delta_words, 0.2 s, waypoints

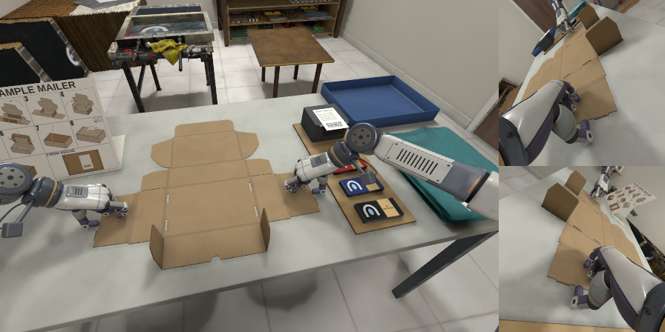R 153 555 427, -8 100 0, -100 -8 -1, 26, tips 16 18 106, 16 75 107, 6 44 74, -10 40 66, -21 39 60. L -361 555 336, 8 100 3, -93 9 -34, 26, tips 16 -18 106, 17 -75 107, 6 -44 74, -10 -40 66, -21 -39 60. Base. Head -12 46. Camera 553, 0 72 69, 100 0 0

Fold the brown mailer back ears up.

R left 6 up 19 near 1 cw 1 tipleft 1 close 1t501500500i500500500m500500500l500500499 L right 7 up 19 away 2 cw 1 close 1t500500500i500500500m500500500r500500499l500500500 B500500500
